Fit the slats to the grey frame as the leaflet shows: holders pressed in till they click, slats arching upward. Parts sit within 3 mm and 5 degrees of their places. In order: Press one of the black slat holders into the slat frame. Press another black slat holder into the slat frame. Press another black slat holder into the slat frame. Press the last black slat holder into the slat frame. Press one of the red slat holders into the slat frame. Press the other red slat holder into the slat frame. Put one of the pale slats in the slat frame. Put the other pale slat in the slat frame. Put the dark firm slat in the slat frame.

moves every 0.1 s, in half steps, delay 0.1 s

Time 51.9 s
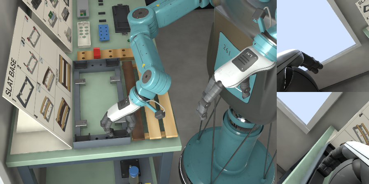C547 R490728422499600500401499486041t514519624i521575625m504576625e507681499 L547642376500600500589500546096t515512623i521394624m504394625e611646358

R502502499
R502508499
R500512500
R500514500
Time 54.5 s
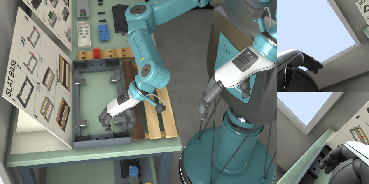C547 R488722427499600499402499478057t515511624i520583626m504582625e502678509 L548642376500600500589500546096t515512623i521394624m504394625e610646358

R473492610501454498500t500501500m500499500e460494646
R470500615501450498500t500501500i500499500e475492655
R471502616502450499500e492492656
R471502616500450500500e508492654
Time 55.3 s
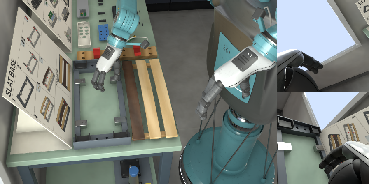C547 R477720474499600500440499420054t515512624i521581626m504581625e503674569 L547642376500600500589500546096t515512623i521394624m504394625e611646358

R469502617500450500500
R468500615500452500500
R468500615502450499500
R470500613502450499500
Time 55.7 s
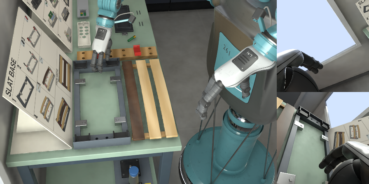C547 R470721499499600499472499404054t515512624i521581626m504581625e513671585 L548642376500600500589500546096t515512623i521394624m504394625e611646358

R471502610502452499500
R475502601500454500500
R480502576500464500500
R488502547502478499500
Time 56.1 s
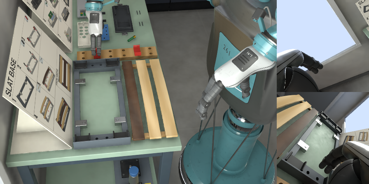C547 R465720521499600498505499400054t515512624i521581626m504581625e516671589 L547642376500600500589500546096t515512623i521394624m504394625e611646358

R496502522504490499500
R500502506502496499500
hold
hold
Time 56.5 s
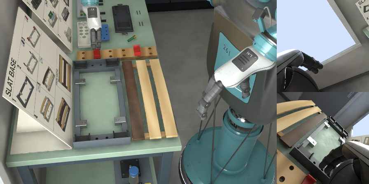C547 R464721525499600499512499401054t515512624i521581626m504581625e516671589 L548642376500600500589500546096t515512623i521394624m504394625e611646358

R498506499501500498500
R498514499
R498526499
R498534501502500499500
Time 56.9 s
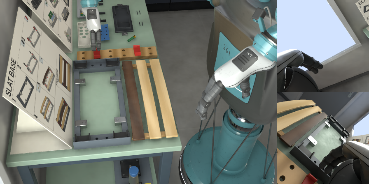C547 R463724525500600500512500401054t515512624i521581626m504581625e515672588 L547642376500600500589500546096t515512623i521394624m504394625e611646358

R498538501e497500497
R500538500e497502497
R500526500
R500518500
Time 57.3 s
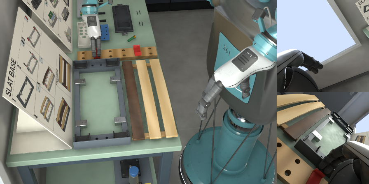C547 R463731525501600500512500401054t515512624i521581626m504581625e515673587 L547642376500600500589500546096t515512623i521394624m504394625e610646358

hold
hold
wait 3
Rt500506500i500494500m500494500
Rt500511500i500489500m500489500
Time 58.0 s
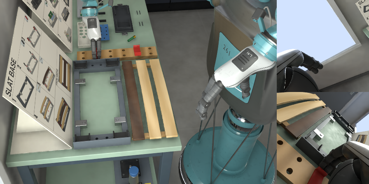C547 R463732525500600500512500401053t515513624i521580626m504580625e515673587 L547642376500600500589500546096t515512623i521394624m504394625e611646358

Rt500512500i500488500m500488500
Rt500502500i500498500m500500499
Rt501518497i499490498m500496498
R501502502t503534490i499480494m500491496
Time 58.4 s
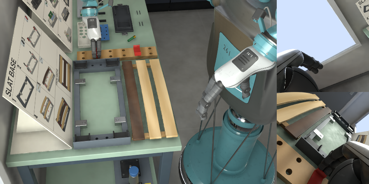C547 R463732525500600500512500401044t515517625i521576626m504576625e515673587 L548642376500600500589500546096t515512623i521394624m504394625e611646358

Rt504541486i499474492m500487496
Rt504539486
R500496500t504541485i500470491m501483496
R500488500
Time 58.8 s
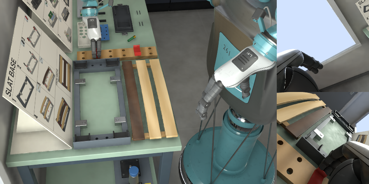C547 R463732525501600500512500401041t515519624i521576626m504576625e515673587 L547642376500600500589500546096t515512623i521394624m504394625e610646358

R499472498m501483495
R500456500
R499450498500504500500
R500454494500514500500
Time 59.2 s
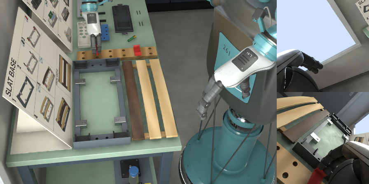C547 R463724525500600500511500401041t514519625i523574626m505576625e515671588 L547642376500600500589500546096t515512623i521394624m504394625e610646358

R501466487500528500500t505542484i497472491
R501482481500546500500
R502492477500558500500
R501498475500562500500
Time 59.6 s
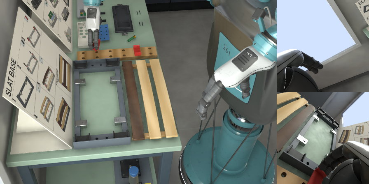C547 R463719521501600501481501402041t515519624i521575626m504575625e519669592 L547642376500600500589500546096t515512623i521394624m504394625e610646358

R503500474500564500500
R503500472498566501500
R503500472498566501500
R503500472500566500500
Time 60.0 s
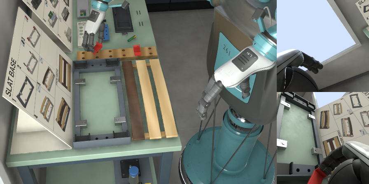C547 R464719516501600501438501421041t515519624i521575626m504575625e520669593 L548642376500600500589500546096t515512623i521394624m504394625e610646358

R503500472500566500500
R501498473500568500500e474504476
R501498475500566500500e467506466
R501500475501564502500e463508457
